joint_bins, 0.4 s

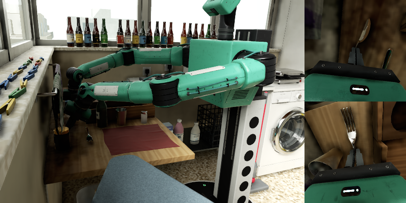R joints 86 43 -99 70 -94 74 -59, 732 -379 16, 10 -5 -99, -99 6 -10, 7. L joints 80 -2 -94 54 65 -54 -33, 778 -138 21, 47 -25 -85, -87 6 -50, 1. Torso joints 591. Camera 828 925 450, -38 -88 -28, -92 39 3

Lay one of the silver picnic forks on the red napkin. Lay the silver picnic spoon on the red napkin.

128 128 128 128 128 128 128 12 132 129 124 131 132 128 131 6 127
